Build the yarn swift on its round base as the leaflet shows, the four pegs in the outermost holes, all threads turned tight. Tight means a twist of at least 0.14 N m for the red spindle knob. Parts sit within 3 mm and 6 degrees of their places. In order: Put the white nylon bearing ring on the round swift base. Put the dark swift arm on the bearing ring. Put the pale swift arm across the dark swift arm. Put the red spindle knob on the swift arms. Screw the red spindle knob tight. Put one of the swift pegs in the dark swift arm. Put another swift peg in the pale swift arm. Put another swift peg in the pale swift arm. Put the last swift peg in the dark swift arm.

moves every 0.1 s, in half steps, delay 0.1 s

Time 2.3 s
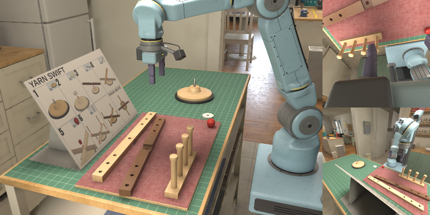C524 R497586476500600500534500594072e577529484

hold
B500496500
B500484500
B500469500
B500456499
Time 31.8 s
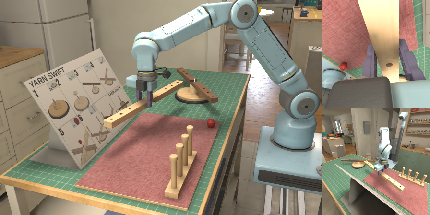C524 R491617505500600500416500554032e567542521

R551486600500524500500
R551490600500524500500
R550494597501524498500
R547496598503524499500e539480520
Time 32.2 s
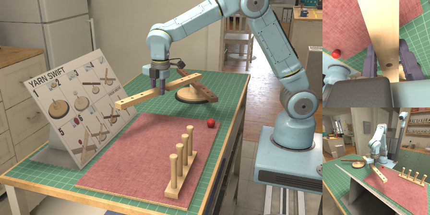C524 R504614528500600499429500571032e579535529

R548496601500524500500e538482519
R550496597500524500500
R551496600501526498500
R549496599501524498500
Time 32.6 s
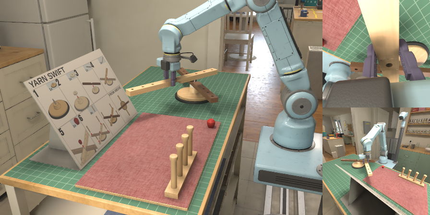C524 R515613550500600499444501583032e587531534

R551498600503524499500
R551502600503524499500
R548504596500524500500
R549510594500524500500
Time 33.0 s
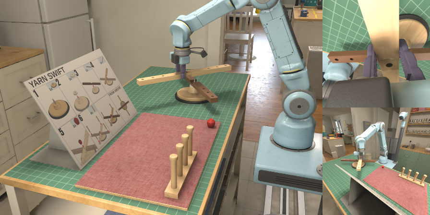C524 R526614572500600500460500592032e593529540

R543516586501522498500
R528524559501516498500
R514530529
R507520509502502501500
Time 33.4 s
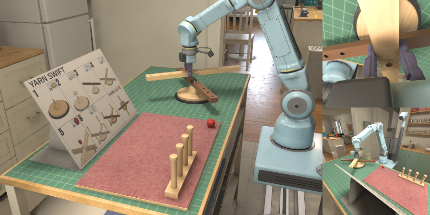C524 R534618587501600499474501596032e593530545

hold
hold
hold
hold
R498502499
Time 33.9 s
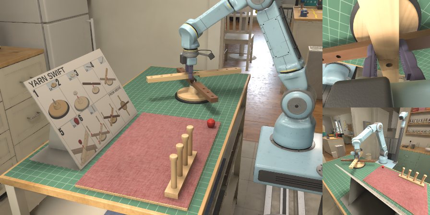C524 R535620588500600500474500597032e593530546

R498508499
R500510500
R500510500
R500510500
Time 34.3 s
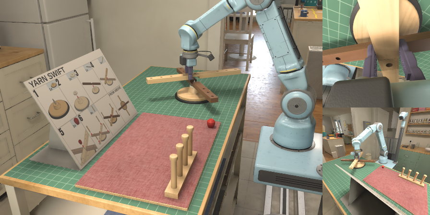C524 R534621588500600500474500597032e592530547

R500510500
R500510500
R500510500
R500510500
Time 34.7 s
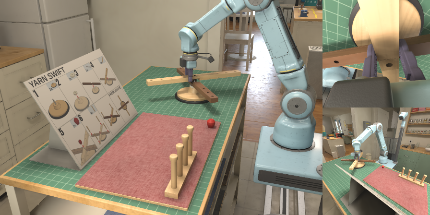C524 R534623588500600500474500597032e591531547

R500510500
R500510500
R500510500
R500510500
